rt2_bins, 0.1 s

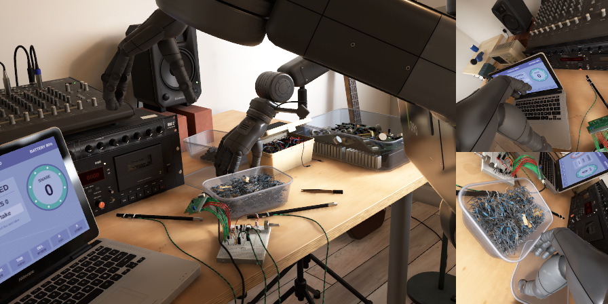R 389 -352 23, 11 -11 -99, 67 74 -1, 53, tips 14 13 125, 21 81 126, 4 81 125, -12 82 121, -28 83 109. L 501 -52 286, 0 0 -100, -100 0 0, 96, tips 15 12 123, 21 -106 124, 4 -106 125, -13 -107 122, -28 -104 102. Camera 324 667 442, 9 -94 -33, -100 -7 -7

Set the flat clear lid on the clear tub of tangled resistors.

0 128 128 131 128 128 128 112 128 128 128 128 128 128 128 128 128 128 128 128 128 128 128 128 128 128 128 128 128 0 128 128 128 128 128 128 128 128 128 128 128 128 128 128 128
